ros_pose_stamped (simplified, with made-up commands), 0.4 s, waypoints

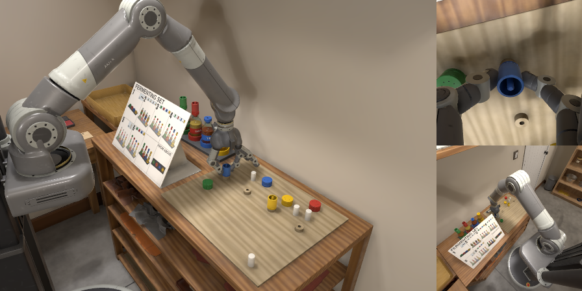R 638 86 53, 4 0 -100, 100 -3 4, 24, tips 0 -24 175, 30 108 170, 0 23 177, -30 113 165. Base. Camera 140 -897 796, 37 78 -50, 91 -42 1
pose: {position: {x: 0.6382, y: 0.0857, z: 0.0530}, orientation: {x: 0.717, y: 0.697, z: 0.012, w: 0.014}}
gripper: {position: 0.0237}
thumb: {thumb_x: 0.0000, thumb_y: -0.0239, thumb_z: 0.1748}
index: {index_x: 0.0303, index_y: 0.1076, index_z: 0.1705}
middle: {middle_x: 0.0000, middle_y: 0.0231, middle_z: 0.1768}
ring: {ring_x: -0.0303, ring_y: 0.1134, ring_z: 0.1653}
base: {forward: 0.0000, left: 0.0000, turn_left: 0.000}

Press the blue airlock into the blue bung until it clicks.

pose: {position: {x: 0.6388, y: 0.0875, z: 0.1118}, orientation: {x: 0.717, y: 0.697, z: 0.012, w: 0.014}}
gripper: {position: 0.0089}
thumb: {thumb_x: 0.0000, thumb_y: 0.0058, thumb_z: 0.1607}
index: {index_x: 0.0303, index_y: 0.1090, index_z: 0.1698}
middle: {middle_x: 0.0000, middle_y: -0.0219, middle_z: 0.1520}
ring: {ring_x: -0.0303, ring_y: 0.1028, ring_z: 0.1720}
